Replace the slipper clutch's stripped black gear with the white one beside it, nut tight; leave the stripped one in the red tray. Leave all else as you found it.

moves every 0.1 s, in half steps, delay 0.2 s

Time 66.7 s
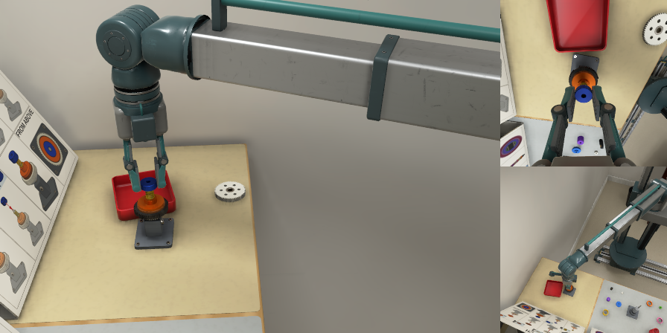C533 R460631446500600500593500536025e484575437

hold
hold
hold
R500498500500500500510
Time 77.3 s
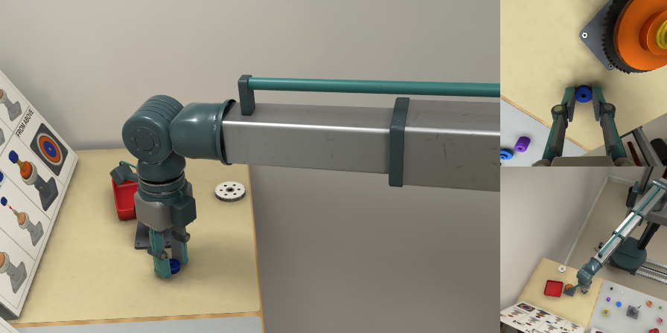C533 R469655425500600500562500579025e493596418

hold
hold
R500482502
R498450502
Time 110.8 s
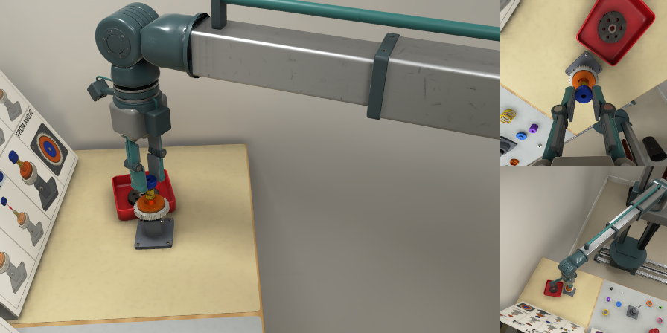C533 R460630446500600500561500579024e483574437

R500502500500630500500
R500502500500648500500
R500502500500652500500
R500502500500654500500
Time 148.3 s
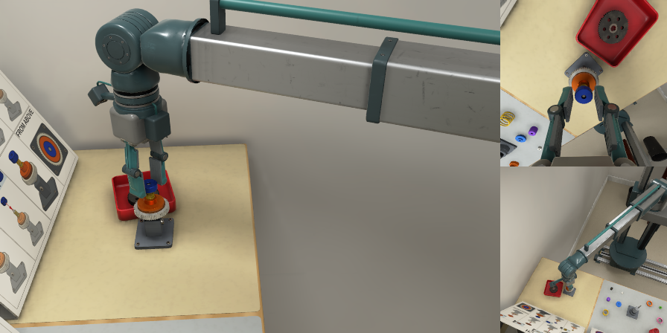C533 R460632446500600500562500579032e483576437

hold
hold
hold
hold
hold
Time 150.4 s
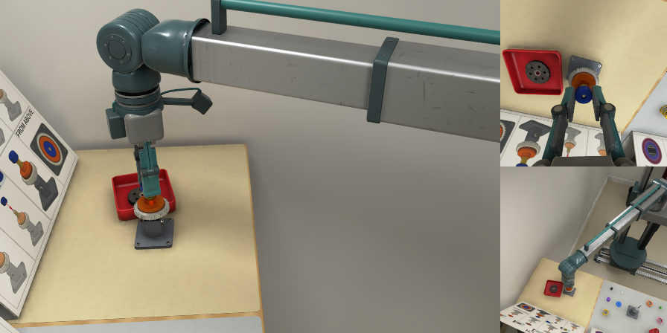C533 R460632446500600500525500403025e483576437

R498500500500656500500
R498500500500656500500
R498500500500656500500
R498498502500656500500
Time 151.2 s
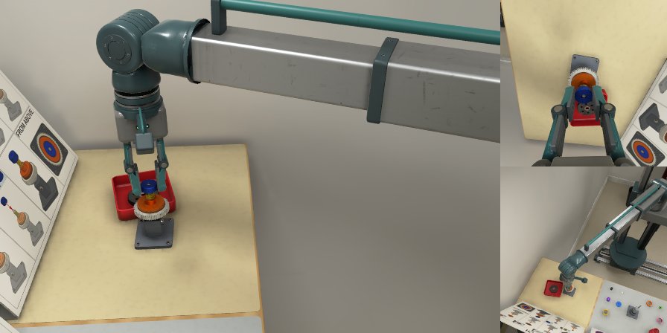C533 R460632446500600500401500485025e483576437

R500498502500656500500
R500498500500656500500
R498500500500648500500
R498500500500610500500
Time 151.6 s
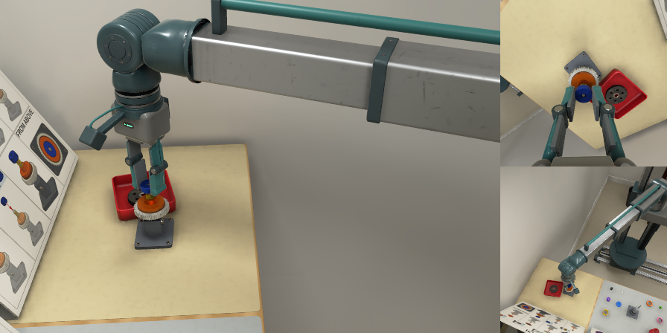C533 R460632446500600500422500563023e484576437

R498500500500566500500
hold
hold
hold
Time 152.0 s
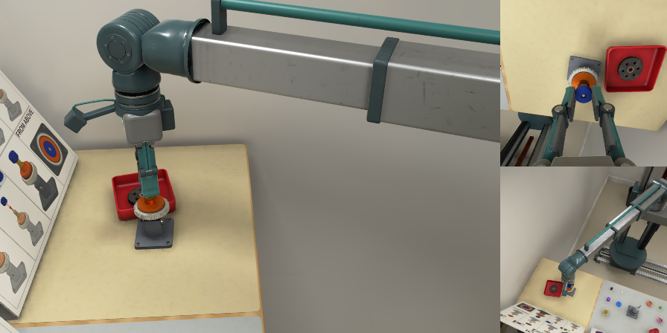C533 R460632446500600500475500597023e483576437

hold
R500498500500504500540
R500498500500504500540
R500498500500504500540
R500498500500502500540
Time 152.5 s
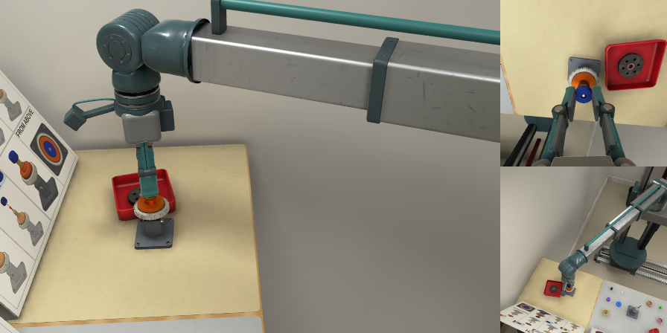C533 R460632446500600500479500598023e483576437

R500500500500500500540
R500500500500500500540
R500500500500500500537
hold
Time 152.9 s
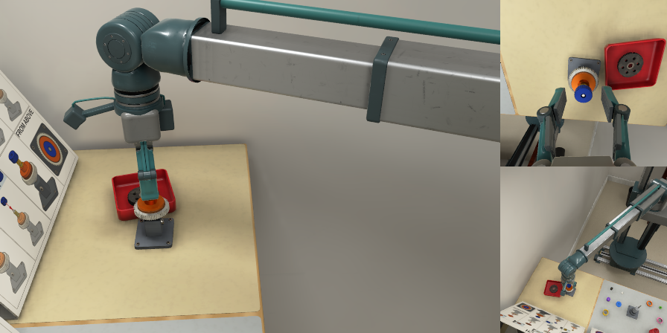C533 R460632446500600500481500598059e483576437

hold
hold
R500496500
R500468500
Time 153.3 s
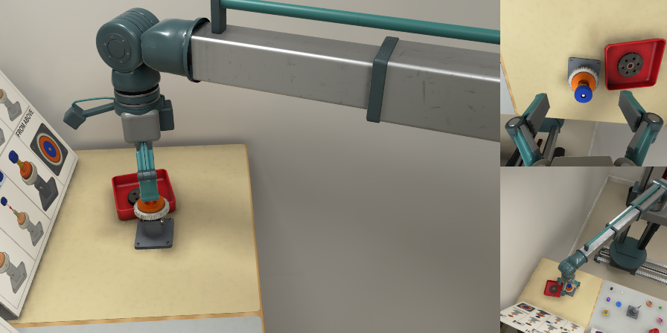C533 R460632446500600500481500598096e483576437

R500436500
R500398500
R500376500
R500374500
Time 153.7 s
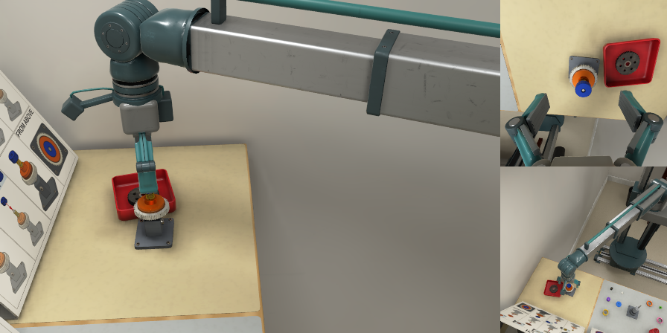C533 R460627446500600500481500598096e483572437

R500390500
R500426500
R500460500
hold
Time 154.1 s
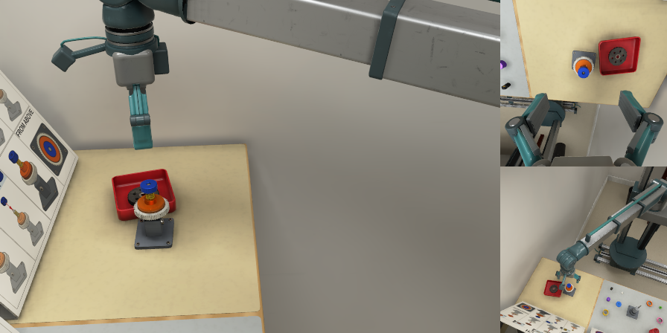C533 R460608446500600500481500598096e483556437

hold
R500498500
hold
hold
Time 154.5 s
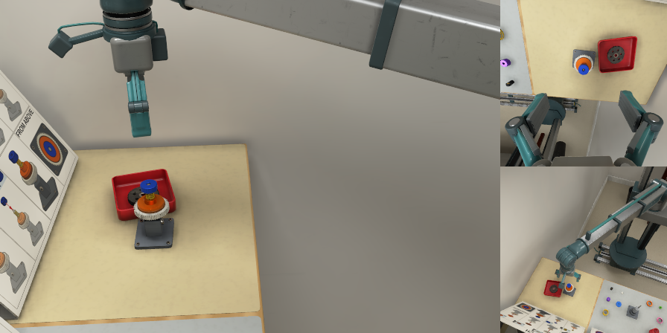C533 R460605446500600500481500598096e483551437

hold
hold
hold
hold
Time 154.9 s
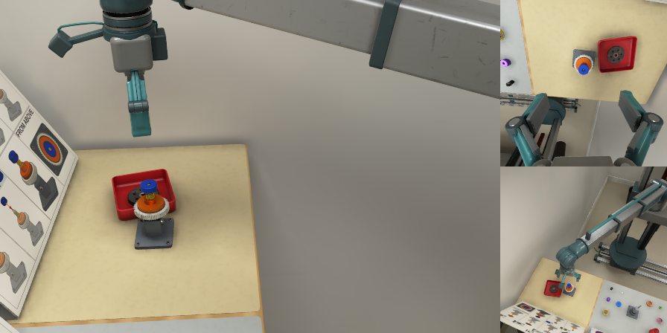C533 R460605446500600500481500598096e483551437

hold
hold
hold
hold
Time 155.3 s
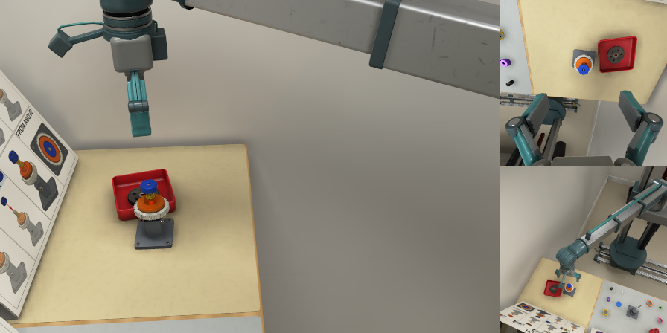C533 R460605446500600500481500598096e483551437

done
